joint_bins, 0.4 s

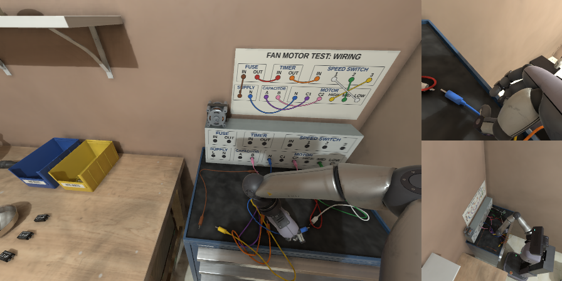R joints 121 30 40 112 109 98 48, 386 -224 1006, 24 -47 -85, -90 -44 -1, 9, tips 15 25 90, 15 55 91, 5 37 63, -8 34 55. Torso joints 844. Base. Head 6 38. Camera 137 8 1530, 78 8 -61, 10 -100 0

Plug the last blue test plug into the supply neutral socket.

126 127 125 126 127 127 130 26 128 128 128 128 128 128 128 128 128 128 128 128 128 128 128 128 128 128
